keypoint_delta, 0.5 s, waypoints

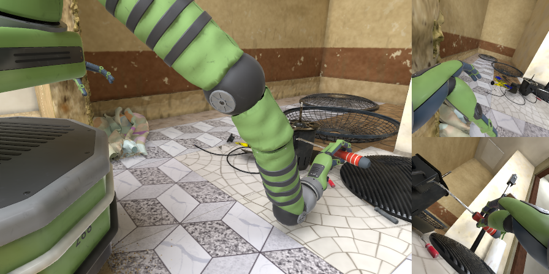R 395 353 725, 82 30 49, 17 -94 29, 19, tips 21 68 140, 23 103 143, 6 100 145. L -391 146 998, 75 64 -15, -39 24 -89, 118, tips 15 27 141, 23 -110 144, 6 -110 144. Camera 452, 0 33 95, 100 0 0

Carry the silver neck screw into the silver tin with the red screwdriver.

R504486483492495512493523498t503522489i500487501m500487499 L500500500
